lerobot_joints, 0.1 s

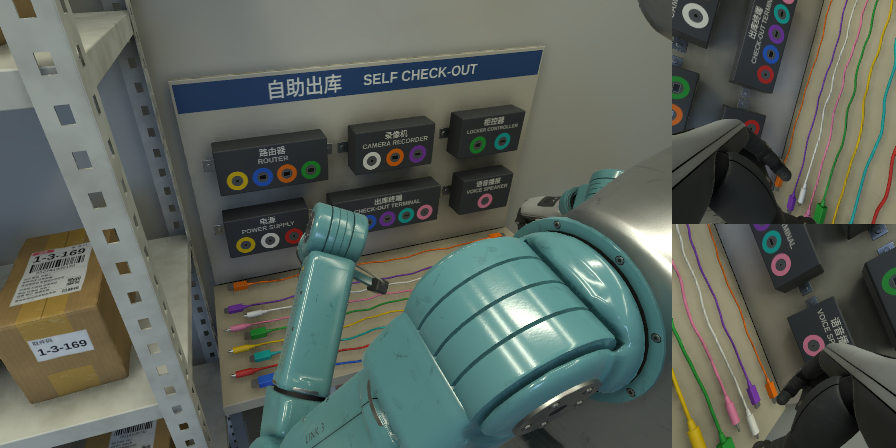R joints 23 44 -33 129 7 -82 29, 470 -262 101, 18 -31 -94, 97 23 11, 30, tips 15 12 124, 15 70 126, 6 44 74. L joints 21 28 -15 132 13 -97 -6, 460 261 140, 14 38 -91, -90 43 4, 29, tips 15 -12 124, 15 -70 126, 6 -43 74. Torso joints 285. Base. Camera -62 400 625, 78 -30 -54, -38 -93 -2
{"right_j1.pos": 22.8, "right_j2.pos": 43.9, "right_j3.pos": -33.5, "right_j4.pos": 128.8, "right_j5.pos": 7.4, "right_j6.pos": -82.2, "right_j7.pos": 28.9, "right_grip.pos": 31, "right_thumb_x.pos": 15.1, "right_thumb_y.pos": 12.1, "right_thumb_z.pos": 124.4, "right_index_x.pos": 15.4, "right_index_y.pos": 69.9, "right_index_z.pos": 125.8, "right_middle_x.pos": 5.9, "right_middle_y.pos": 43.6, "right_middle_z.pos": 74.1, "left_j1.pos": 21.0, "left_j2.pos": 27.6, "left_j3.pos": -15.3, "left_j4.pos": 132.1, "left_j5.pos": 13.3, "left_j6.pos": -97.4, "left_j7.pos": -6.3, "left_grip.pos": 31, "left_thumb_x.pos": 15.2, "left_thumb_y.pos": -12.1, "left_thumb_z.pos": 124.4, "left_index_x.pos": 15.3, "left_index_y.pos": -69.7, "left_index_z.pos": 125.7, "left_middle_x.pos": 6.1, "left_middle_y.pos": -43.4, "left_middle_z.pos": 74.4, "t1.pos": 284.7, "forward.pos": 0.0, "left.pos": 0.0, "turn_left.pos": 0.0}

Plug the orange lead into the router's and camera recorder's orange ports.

{"right_j1.pos": 25.8, "right_j2.pos": 41.9, "right_j3.pos": -39.2, "right_j4.pos": 123.6, "right_j5.pos": 0.0, "right_j6.pos": -81.3, "right_j7.pos": 23.9, "right_grip.pos": 19, "right_thumb_x.pos": 15.1, "right_thumb_y.pos": 22.6, "right_thumb_z.pos": 124.4, "right_index_x.pos": 15.3, "right_index_y.pos": 65.9, "right_index_z.pos": 125.7, "right_middle_x.pos": 6.0, "right_middle_y.pos": 44.0, "right_middle_z.pos": 74.5, "left_j1.pos": 19.5, "left_j2.pos": 33.0, "left_j3.pos": -14.9, "left_j4.pos": 125.1, "left_j5.pos": 13.5, "left_j6.pos": -85.1, "left_j7.pos": -13.4, "left_grip.pos": 19, "left_thumb_x.pos": 15.2, "left_thumb_y.pos": -22.6, "left_thumb_z.pos": 124.4, "left_index_x.pos": 15.3, "left_index_y.pos": -65.7, "left_index_z.pos": 125.7, "left_middle_x.pos": 5.7, "left_middle_y.pos": -43.2, "left_middle_z.pos": 74.4, "t1.pos": 284.7, "forward.pos": -0.1, "left.pos": 0.2, "turn_left.pos": 0.0}
